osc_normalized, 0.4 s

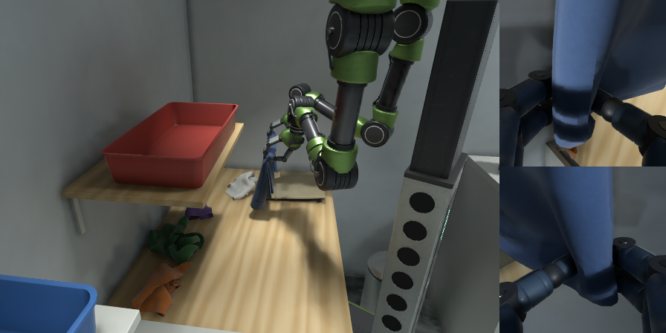R 552 -143 278, 63 34 -70, 60 36 71, 3, tips 0 -8 141, 12 12 145, -12 12 145. L 445 35 279, 62 35 -70, -60 -35 -71, 4, tips 0 7 140, 12 -14 146, -12 -13 145. Base. Camera -228 1027 806, 55 -71 -43, -79 -61 0

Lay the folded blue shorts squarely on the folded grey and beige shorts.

[0.193, -0.234, -0.005, -0.019, -0.014, 0.006, 1.00, 0.000, 0.000, 0.000, 0.000, 0.000, 0.000, 0.000, 0.000, 0.000, 0.189, -0.230, 0.000, -0.006, -0.022, 0.000, 1.00, 0.000, 0.000, 0.000, 0.000, 0.000, 0.000, 0.000, 0.000, 0.000, 0.000, 0.000, 0.000]
